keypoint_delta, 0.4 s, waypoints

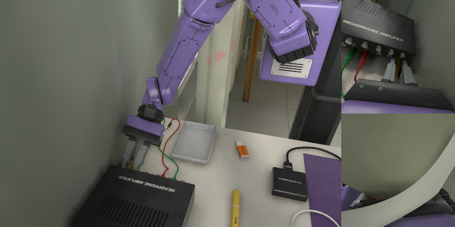R 134 187 890, -37 40 -84, -89 12 44, 94. L -104 495 468, -35 60 -72, -94 -17 31, 19. Camera 524, -1 58 81, 100 1 0

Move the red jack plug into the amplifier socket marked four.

R500500500501500500501500500 L559475506
